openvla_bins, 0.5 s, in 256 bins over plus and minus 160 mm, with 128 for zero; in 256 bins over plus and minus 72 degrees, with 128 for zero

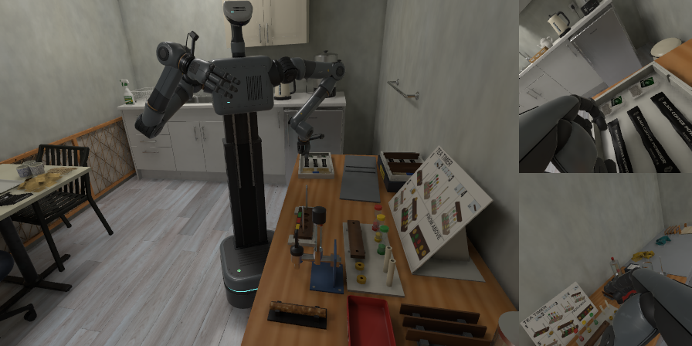R -92 -289 941, 83 36 42, 27 40 -88, 96, tips 17 -13 122, 29 106 123, 6 107 125, -18 107 121. L 262 -86 1672, 7 91 41, 1 41 -91, 26, tips 18 -18 107, 27 -75 109, 6 -44 75, -13 -40 67. Base. Camera 662, -6 -91 -41

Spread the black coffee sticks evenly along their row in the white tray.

128 128 128 128 128 128 255 128 128 128 128 128 128 128 128 128 128 128 128 130 149 139 128 129 128 69 128 128 128 128 128 128 128 128 128 128 128 128 128 128 128
